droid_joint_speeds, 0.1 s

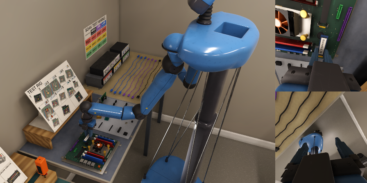R joints 35 0 114 0 -113 -18, 360 -411 95, 0 0 -100, -29 -96 0, 94. L joints 34 19 82 0 -101 70, 470 479 57, 0 -1 -100, 97 25 0, 21. Torso joints 831. Base. Camera -344 1247 1178, 42 -70 -58, -83 -55 5

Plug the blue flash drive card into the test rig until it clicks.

[0.00, 0.00, 0.00, 0.00, 0.00, 0.00, 0.00, 0.45, 0.22, -0.33, 0.00, 0.11, -0.45, 1.00, 0.000, 0.000, 0.000, 0.00]
